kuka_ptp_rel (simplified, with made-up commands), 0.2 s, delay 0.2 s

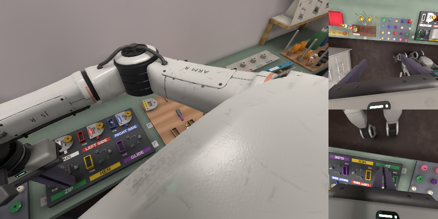R joints 78 -6 -90 74 -98 95 -86, 391 74 35, -10 -12 -99, 22 97 -14, 7. L joints -1 120 14 105 122 -94 20, 357 421 304, 0 0 -100, 0 -100 0, 128. Torso joints 359. Base. Head -42 52. Camera 126 -50 511, 46 -41 -79, -67 -74 0

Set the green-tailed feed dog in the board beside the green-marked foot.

R: PTP_REL {A1 -0.28, A2 0.11, A3 -0.33, A4 -0.06, A5 -0.25, A6 -0.36, A7 -0.64}
R: GRIP(4.2)
